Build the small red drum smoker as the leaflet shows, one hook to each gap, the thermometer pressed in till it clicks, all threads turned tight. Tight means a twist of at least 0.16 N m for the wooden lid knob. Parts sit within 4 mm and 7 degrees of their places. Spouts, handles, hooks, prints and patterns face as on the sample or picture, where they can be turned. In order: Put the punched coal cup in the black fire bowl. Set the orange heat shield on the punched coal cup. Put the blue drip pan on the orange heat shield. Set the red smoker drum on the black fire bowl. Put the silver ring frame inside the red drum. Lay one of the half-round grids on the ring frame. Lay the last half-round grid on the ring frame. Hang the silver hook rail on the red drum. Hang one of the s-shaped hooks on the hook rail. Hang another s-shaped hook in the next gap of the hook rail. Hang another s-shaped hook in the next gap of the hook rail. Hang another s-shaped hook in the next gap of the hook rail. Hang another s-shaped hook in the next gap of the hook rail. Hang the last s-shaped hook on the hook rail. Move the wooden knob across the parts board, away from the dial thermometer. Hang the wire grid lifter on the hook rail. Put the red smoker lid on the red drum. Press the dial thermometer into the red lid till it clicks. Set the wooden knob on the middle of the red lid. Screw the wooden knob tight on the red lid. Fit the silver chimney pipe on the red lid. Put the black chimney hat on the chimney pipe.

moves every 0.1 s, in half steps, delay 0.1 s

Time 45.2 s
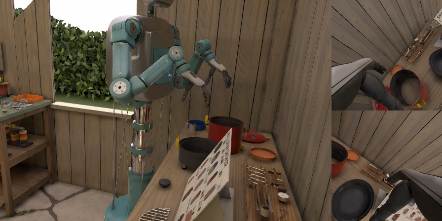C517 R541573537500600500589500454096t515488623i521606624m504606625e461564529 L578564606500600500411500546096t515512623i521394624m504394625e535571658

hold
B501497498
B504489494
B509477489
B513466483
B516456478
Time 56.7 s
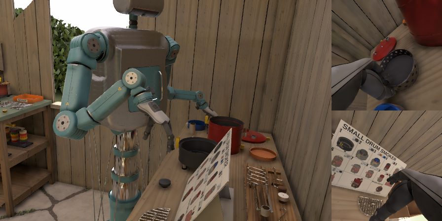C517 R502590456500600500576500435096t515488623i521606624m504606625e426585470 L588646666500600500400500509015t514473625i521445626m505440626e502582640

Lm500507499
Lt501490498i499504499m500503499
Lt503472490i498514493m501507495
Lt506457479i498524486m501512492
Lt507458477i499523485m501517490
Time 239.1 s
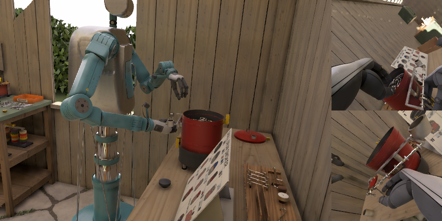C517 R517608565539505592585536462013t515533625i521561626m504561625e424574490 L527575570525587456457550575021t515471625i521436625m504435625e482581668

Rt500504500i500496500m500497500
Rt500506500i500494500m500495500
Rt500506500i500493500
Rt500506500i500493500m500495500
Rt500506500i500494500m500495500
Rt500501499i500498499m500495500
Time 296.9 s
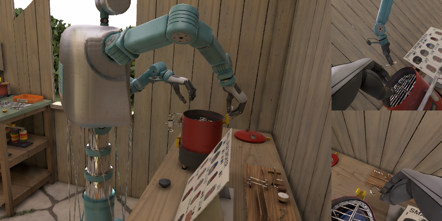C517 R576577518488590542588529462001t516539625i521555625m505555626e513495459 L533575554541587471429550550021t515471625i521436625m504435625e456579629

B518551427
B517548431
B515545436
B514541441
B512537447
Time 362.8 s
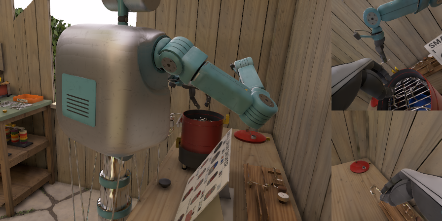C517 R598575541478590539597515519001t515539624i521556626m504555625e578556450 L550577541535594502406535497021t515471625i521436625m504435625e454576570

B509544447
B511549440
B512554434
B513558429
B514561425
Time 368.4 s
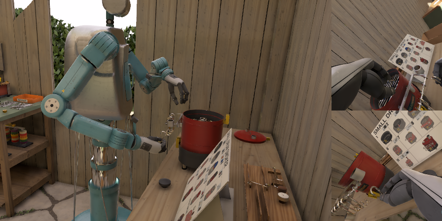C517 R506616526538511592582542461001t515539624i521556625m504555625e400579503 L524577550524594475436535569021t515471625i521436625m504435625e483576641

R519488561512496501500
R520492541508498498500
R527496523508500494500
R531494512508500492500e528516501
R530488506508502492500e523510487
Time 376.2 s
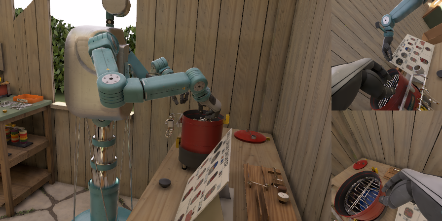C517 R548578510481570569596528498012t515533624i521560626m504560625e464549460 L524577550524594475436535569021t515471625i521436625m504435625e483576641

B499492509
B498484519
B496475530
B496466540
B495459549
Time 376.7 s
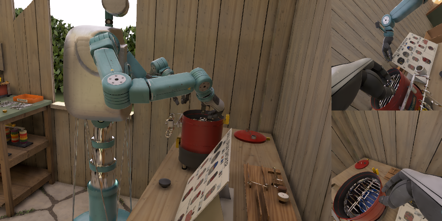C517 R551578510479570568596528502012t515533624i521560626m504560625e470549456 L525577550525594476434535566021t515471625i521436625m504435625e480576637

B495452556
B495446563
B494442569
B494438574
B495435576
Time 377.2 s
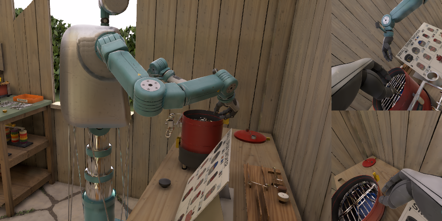C517 R566578512463570561593528525012t515533624i521560626m504560625e498549441 L532577544530594483420535549021t515471625i521436625m504435625e467576620

B495434578
B494435578
B494436576
B495438573
B495442569
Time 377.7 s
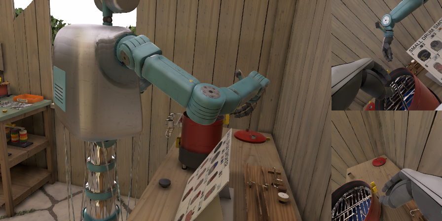C517 R583578520447570548582528551012t515533624i521560626m504560625e539549432 L541577540534594492409535523021t515471625i521436625m504435625e457576594

B495447563
B495453556
B496460548
B496468539
B497476529
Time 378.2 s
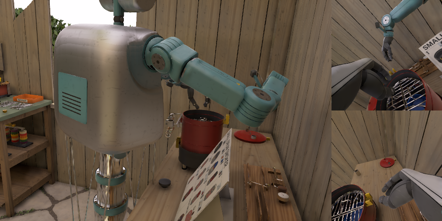C517 R595578529437570534568528568012t515533624i521560626m504560625e572549434 L549577539535594501406535501021t515471625i521436625m504435625e455576572

B498484518
B499493508
hold
hold
hold
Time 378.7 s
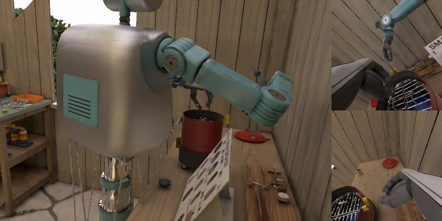C517 R597578532435570530563528572012t515533624i521560626m504560625e581549435 L551577539535594503406535495021t515471625i521436625m504435625e455576566

hold
R506518491498498494500
R508536481496496485500
R513556470496494478500
R517570462494494472500
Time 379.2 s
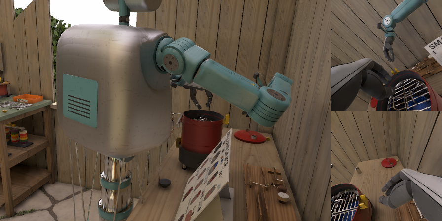C517 R598582530438573528564525573012t515533624i521560626m504560625e580549434 L551577539535594503406535495021t515471625i521436625m504435625e455576566

R520580457493494468500
R519582456492492466500
R517584452492492466500
R516584451492492466500
R514582449492492466500
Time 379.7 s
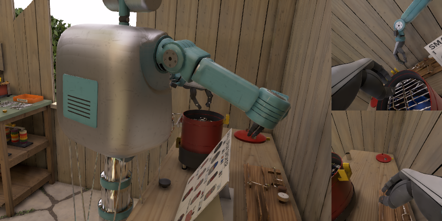C517 R604603519460589520564512576012t515533624i521560626m504560625e577548426 L551577539535594503406535495021t515471625i521436625m504435625e455576566

R513582448492492466500
R512582446492492466500
R509582446493494468500
R508576447493494470500
R506568451492494473500
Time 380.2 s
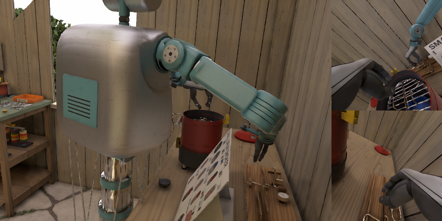C517 R608625504488599512560498580012t515533624i521560626m504560625e572550419 L551577539535594503406535495021t515471625i521436625m504435625e455576566

R504552462493494478500
R501536474496496485500
R500518487498498491500
hold
hold
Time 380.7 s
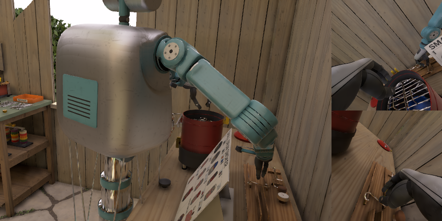C517 R610637495504600507555491583012t515533624i521560626m504560625e565556416 L551577539535594503406535495021t515471625i521436625m504435625e455576566

hold
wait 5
R501500502
hold
hold
R500500500
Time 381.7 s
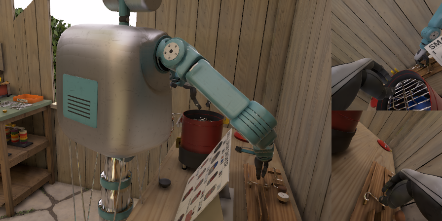C517 R610637496505600507555491583012t515533624i521560626m504560625e565556416 L551577539535594503406535495021t515471625i521436625m504435625e455576566

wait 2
R502516499
R502532496
R502534499
R502528499
R501524502
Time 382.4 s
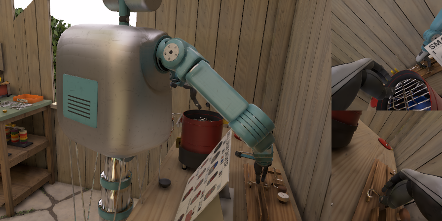C517 R610642495504600507555492583012t515533624i521560626m504560625e565559418 L551577539535594503406535495021t515471625i521436625m504435625e455576566

R500522500t500503500i500496500m500497500
R501512502t500504499i500497499m500499499
R501506502t500505499i500497499m500498499
R500502500t500501500i500499500m501500500
Rt500502499i500498499m500499500
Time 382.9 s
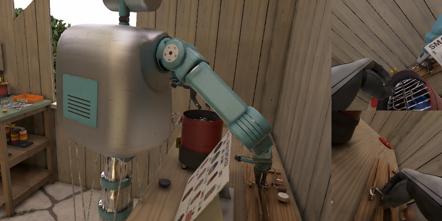C517 R611647496505600507555491583005t515537624i521557625m504558625e565561420 L551577539535594503406535495021t515471625i521436625m504435625e455576566

Rt500499501i500500501m500499501
Rt500503500i500496500m500496500
Rm500496501
Rt500504500i500494500m500495500
Rt500501500i500499500m500500499
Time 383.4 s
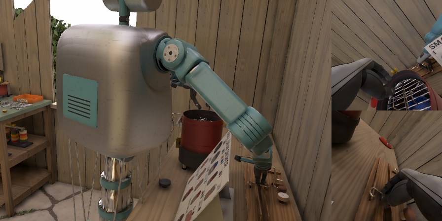C517 R610646496505600507555491583002t515538624i521555626m504556626e564561420 L551577539535594503406535495021t515471625i521436625m504435625e455576566

Rt500504499i500498499m500500499
hold
Rt500506498i500496498m500497499
hold
hold
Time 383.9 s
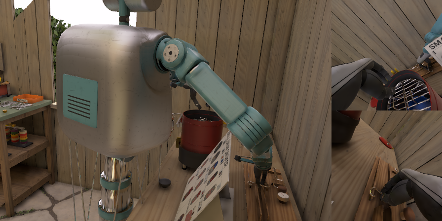C517 R610646496505600507555491583001t515539624i521554625m504555625e564561420 L551577539535594503406535495021t515471625i521436625m504435625e455576566

R500482500
R500460503501502502500
R499444518503506508500
R496436535505512516500
R494426549507516522500
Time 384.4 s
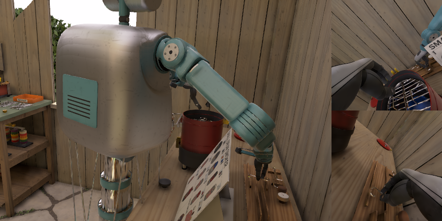C517 R610638498501600509558492581001t515538624i521554625m504555625e565558418 L551577539535594503406535495021t515471625i521436625m504435625e455576566

R489422556510520527500
R485418556512520529500
R482416553510520530500
R479416548510522530500
R478416544512522529500
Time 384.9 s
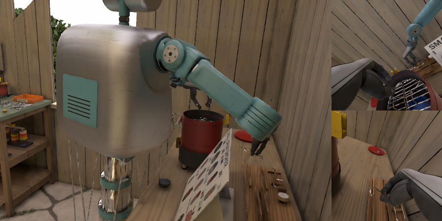C517 R606616512479596519573502569001t515538624i521554625m504555625e570554421 L551577539535594503406535495021t515471625i521436625m504435625e455576566

R477414540512522529500
R478414537510520530500
R477414532510520530500
R476414531512520529500
R476418528512520529500
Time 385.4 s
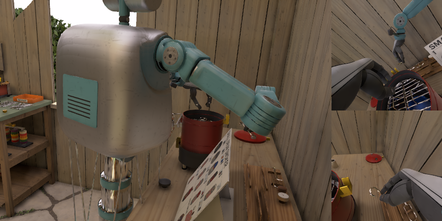C517 R599593523460585534582517554001t515538624i521554625m504555625e574552423 L551577539535594503406535495021t515471625i521436625m504435625e455576566

R480424523510518527500
R485442516507514520500
R488460511505510514500
R494482505
R498494501
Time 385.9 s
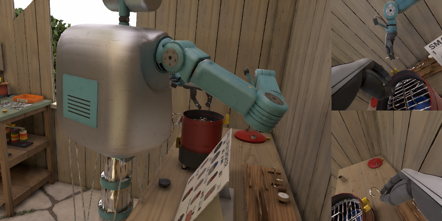C517 R594577528451574546585529545001t515538624i521554625m504555625e576550426 L551577539535594503406535495021t515471625i521436625m504435625e455576566

hold
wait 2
B500502497
B501508490
Rt501506498m500498500 B503517480
B505526470
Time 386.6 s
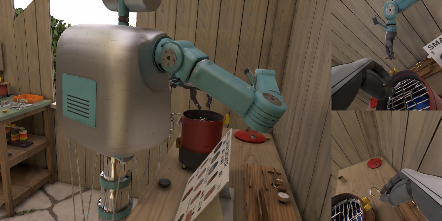C517 R593577526451574547585529543001t515538624i521554625m504555625e574550425 L551577539535594502406535497021t515471625i521436625m504435625e455576567

B507534460
B508541451
B509547443
B511552436
B513556431
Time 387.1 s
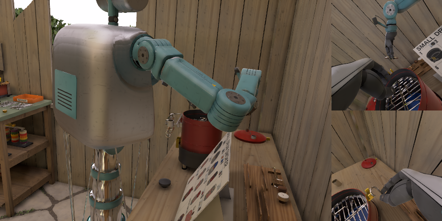C517 R584577519460574555592529527001t515539624i521554625m504555626e549550423 L544577539534594496407535514021t515471625i521436625m504435625e455576583

B514560427
B514562424
B514564422
B515564422
B515562423
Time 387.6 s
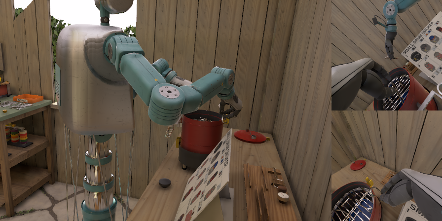C517 R567577512478574564596529500001t515539624i521554625m504555626e507550429 L535577542532594486415535540021t515471625i521436625m504435625e462576608

B514560426
B512556431
B511552437
B510546443
B508540450
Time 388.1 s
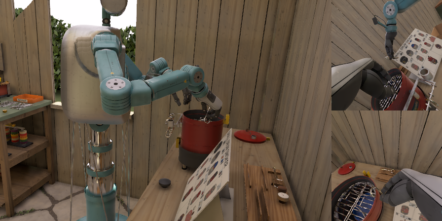C517 R550577509496574567592529474001t515539624i521554625m504555626e470550445 L527577547527594478429535561021t515471625i521436625m504435625e475576630

R502502498 B506533459
B505526469
B503517480
B501508490
hold
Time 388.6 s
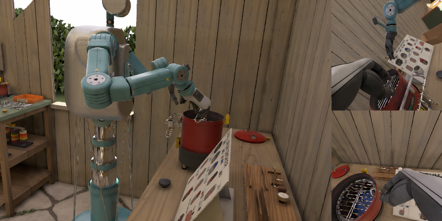C517 R542577510504574567588529463001t515539624i521554625m504555626e452550458 L524577550524594475437535570021t515471625i521436625m504435625e484576640

hold
hold
hold
hold
hold
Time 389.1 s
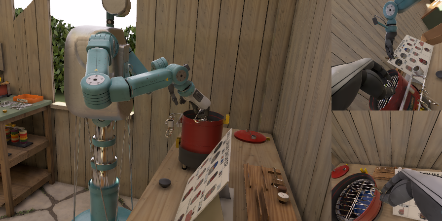C517 R542577509504574567588529463001t515539624i521554625m504555626e452550458 L524577549524594475437535570021t515471625i521436625m504435625e484576640

R498502498
R488512494508502498500
R474524489516502499500
R457542484522504497500
R445554482528508495500
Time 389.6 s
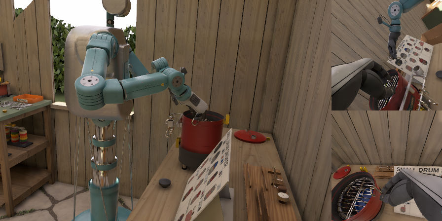C517 R539580508505568573588531464001t515539624i521554625m504555626e447551458 L524577549524594475437535570021t515471625i521436625m504435625e484576640

R437566485532512495500
R432572489532514493500
R430576497530516491500
R430580503528516491500
R432582511528518491500
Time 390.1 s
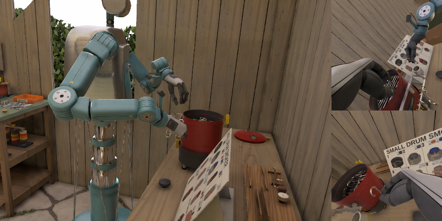C517 R522598506519545587586536463001t515539624i521554625m504555626e421565469 L524577549524594475437535570021t515471625i521436625m504435625e484576641

R433582515526520489500
R437578520522520489500t501505499m501497498
R445570520518518489500
R459554516514514491500
R473538513508510494500
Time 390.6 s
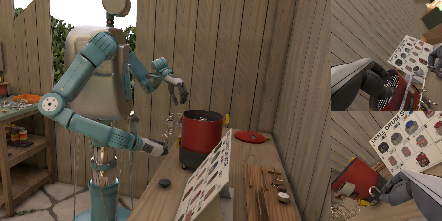C517 R508615509536524590583536457001t516538625i521554625m504554625e402576494 L524577549524594475437535570021t515471625i521436625m504435625e484576640

R488518506504504496500
R496506502
hold
Rm500499500
hold
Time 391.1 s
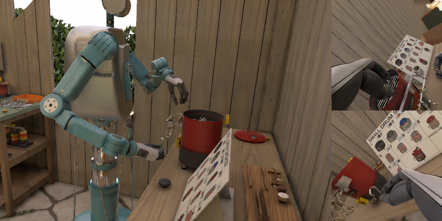C517 R504620511541519589582535455001t516538625i521554625m505554625e400579502 L524577549524594475437535570021t515471625i521436625m504435625e484576640

hold
hold
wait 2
R500500498
hold
hold
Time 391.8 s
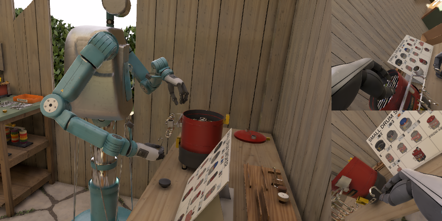C517 R504620511541519589582535455001t516538625i521554625m505554626e401579502 L524577549524594475437535570021t515471625i521436625m504435625e484576640

hold
R498476502498498498500 L500498510502496502500
R496450504498494498500 L501494518506494504500
R492426508498492496500 L501494522506494504500
R490414510498490494500 L501494522506492504500
R490410510496490494500 L503494522508492504500
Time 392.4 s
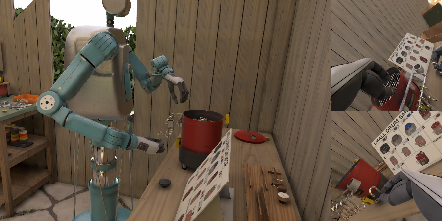C517 R503611512538520590584533457001t516538625i521554625m504554626e398575498 L524576552523595478434532568021t515471625i521436625m504435625e485576641

R492410512496488494500 L503492522508492504500
R495412518498488494500 L501494522506492504500
R501418528498488494500 L501494522506492504500
R508432544498488492500 L503494522508494504500
R516448559498488492500 L501496518506494504500
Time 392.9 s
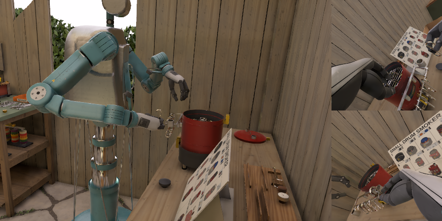C517 R501588516530521593590527465001t516538625i521554625m504554626e393567490 L525575558520597485428525565021t515471625i521436625m504435625e486574641

R523470569498488494500 L502498510
R527486573496490496500
R529496573496492496500
R529502569498492496500
R526506563498494496500
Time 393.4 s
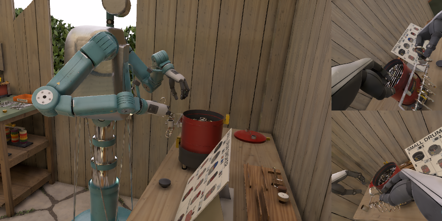C517 R507581534522522595594522473001t516538625i521554625m504554626e401570485 L525574561519597488426522564021t515471625i521436625m504435625e487574641

R522508553498496496500
R516510543
R515512535
R513512529
R509510522
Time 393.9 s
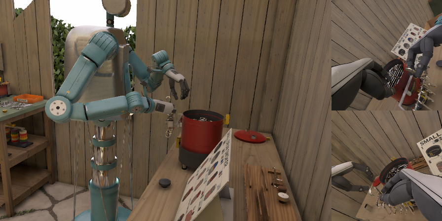C517 R512583547519523595595519476001t516538625i521554625m504554626e409578490 L525574561519597488426522564021t515471625i521436625m504435625e487574641

R506506512
hold
R500500500
hold
hold
R498502498500504500500
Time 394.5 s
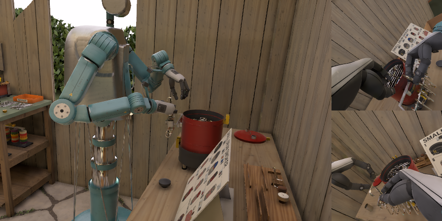C517 R514584551519523595595519476001t516538625i521554625m504554626e411580493 L525574561519597488426522564021t515471625i521436625m504435625e487574641

R498506498500508502500
R498508498
R498508500
R500506500
R500506500
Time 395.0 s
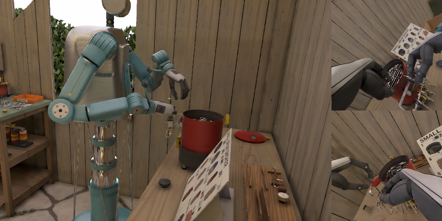C517 R513586550522523595594520473001t516538625i521554625m504554626e409581495 L525574561519597488426522564021t515471625i521436625m504435625e487574641

hold
R500502500
hold
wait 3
R500500498
R500500496
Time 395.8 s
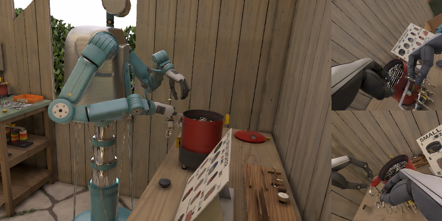C517 R513586550522523595594520473001t516538625i521554625m504554626e409581495 L525574561519597488426522564021t515471625i521436625m504435625e487574641

hold
R498500498
R498500498
hold
hold
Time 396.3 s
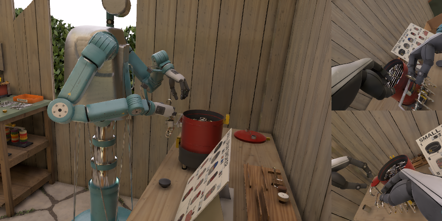C517 R513586549522523595594520473001t516538625i521554625m504555626e409580494 L525574561519597488426522564021t515471625i521436625m504435625e487574641

hold
hold
R500500502
R502502504t499506498i500497499
hold
R500502500
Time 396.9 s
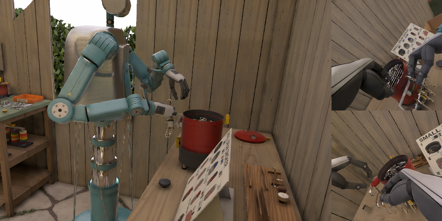C517 R513587550522523595594520473001t516538625i521554625m504555626e409580495 L525574561519597488426522564021t515471625i521436625m504435625e487574641

hold
hold
R500500498
R500500496
hold
hold
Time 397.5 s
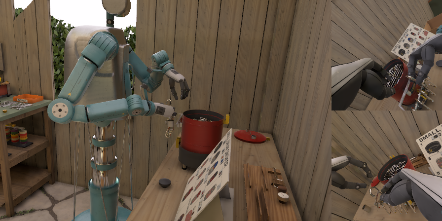C517 R513587549522523595594520473001t515539624i522554625m504555626e409580494 L525574561519597488426522564021t515471625i521436625m504435625e487574641

hold
hold
Rt501506498m500497498
R498500498
hold
R500498500
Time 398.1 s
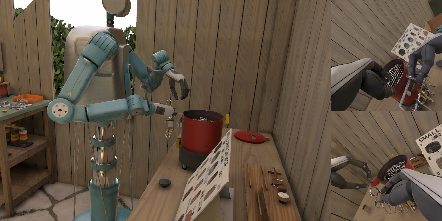C517 R513587549522523595594520473001t516539624i522554625m504554625e409580494 L525574561519597488426522564021t515471625i521436625m504435625e487574641

R502494502
R502492502
R500490500
R498488498
R498488498
